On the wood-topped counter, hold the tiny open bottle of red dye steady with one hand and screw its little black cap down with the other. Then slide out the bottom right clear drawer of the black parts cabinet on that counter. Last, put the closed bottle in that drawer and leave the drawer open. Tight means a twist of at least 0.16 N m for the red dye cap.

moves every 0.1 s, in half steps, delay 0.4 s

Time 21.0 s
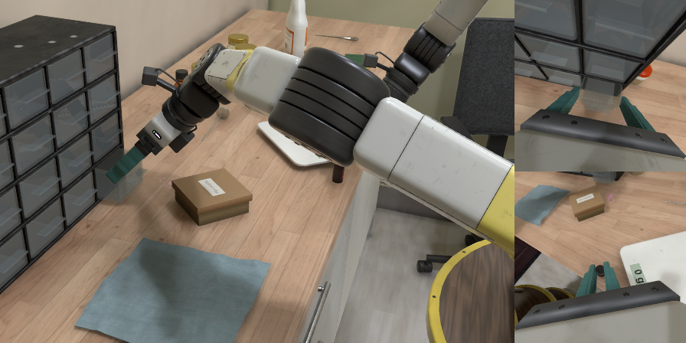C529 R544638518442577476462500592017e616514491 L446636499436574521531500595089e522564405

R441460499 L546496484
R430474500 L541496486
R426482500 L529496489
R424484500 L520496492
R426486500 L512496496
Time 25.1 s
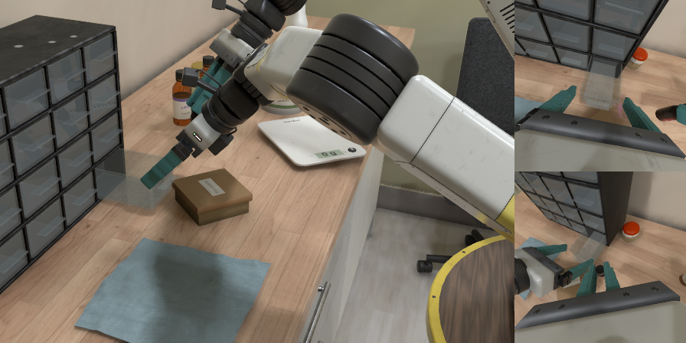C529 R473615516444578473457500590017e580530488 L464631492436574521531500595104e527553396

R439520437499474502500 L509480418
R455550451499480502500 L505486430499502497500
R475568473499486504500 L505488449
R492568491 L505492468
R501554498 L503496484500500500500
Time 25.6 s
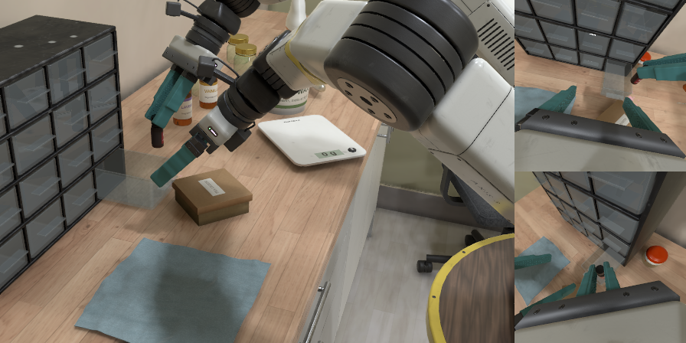C529 R457616500451578462439500579017e568539487 L469623475436574522533500594104e534542382

R504540499 L503498492
R504524501
R502516501
R503510499
hold
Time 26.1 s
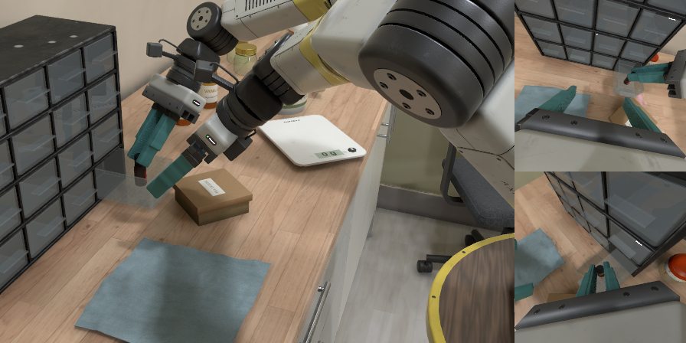C529 R452633495453578458432499574017e559550489 L470621465437574523534500594104e539537372

R503498499
L501498498
hold
R503498499500500500519
hold
hold
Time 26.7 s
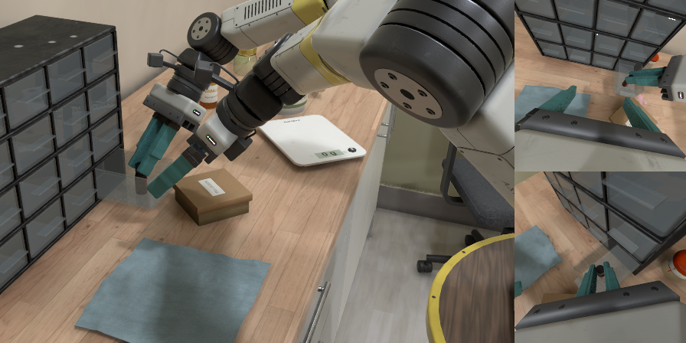C529 R452636495453578458433499574017e559551489 L470621465437574523534500594104e539537372

hold
hold
hold
R503494499
R504488501
R507476504
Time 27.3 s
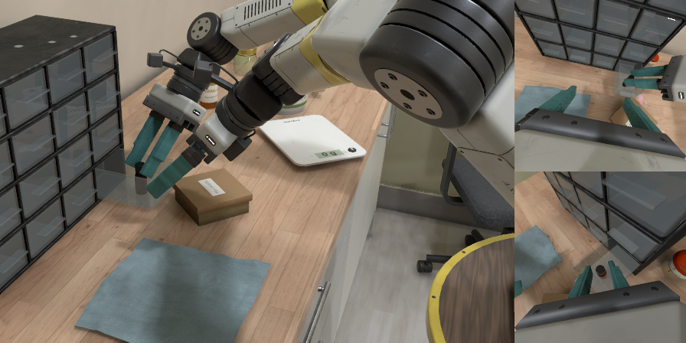C529 R452636495453578458433500574036e559551489 L470621465437574523534500594104e539537372

R512460508
R519444513
R523432518
R530428525
R535426529
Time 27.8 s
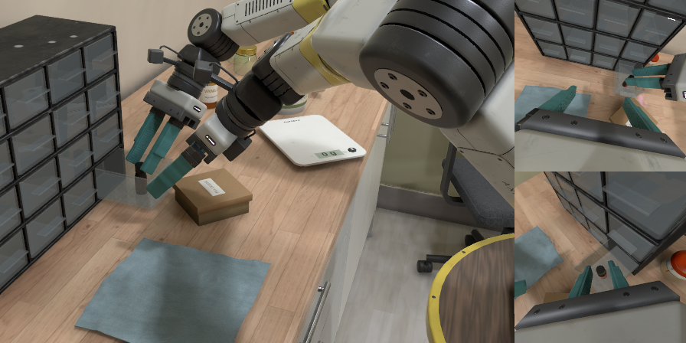C529 R452633496453578458433500574036e561549489 L470621465437575523534500594104e539537372

R533434526
R528448522
R521462518
R515474511
R509486505
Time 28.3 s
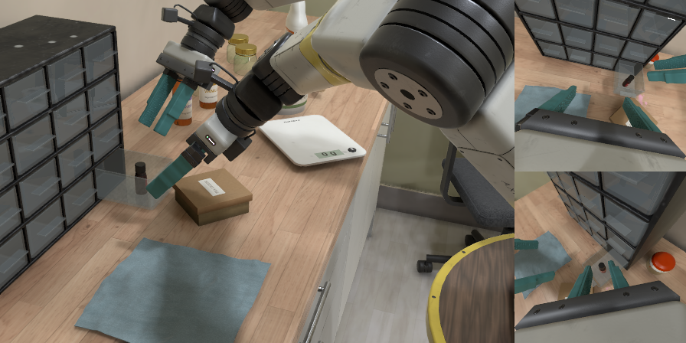C529 R459614502453578458433499574036e568540490 L470621465437575523534500594104e539537372

hold
hold
hold
hold
hold
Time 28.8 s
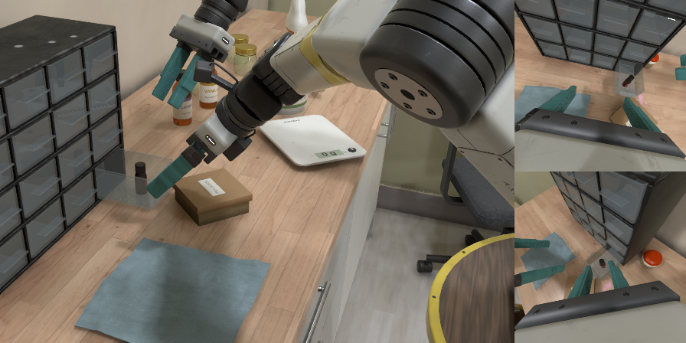C529 R463607506453578458433499574036e571538491 L470621465437575523534500594104e539537372

hold
hold
hold
hold
hold
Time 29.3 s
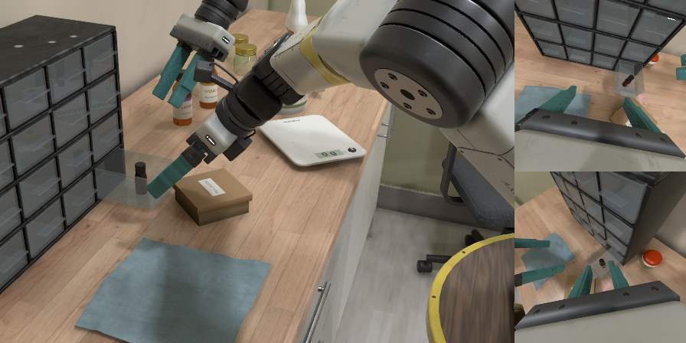C529 R463607506453578458433500574036e571538491 L470621465437574523534500594104e539537372

hold
hold
hold
hold
hold
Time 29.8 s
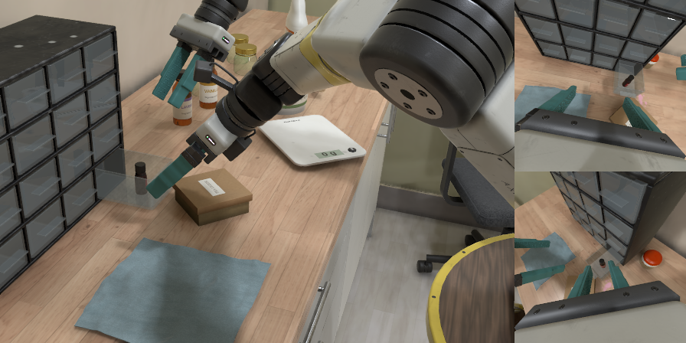C529 R463607506453578458433500574036e571538491 L470621465437574523534500594104e539537372

done
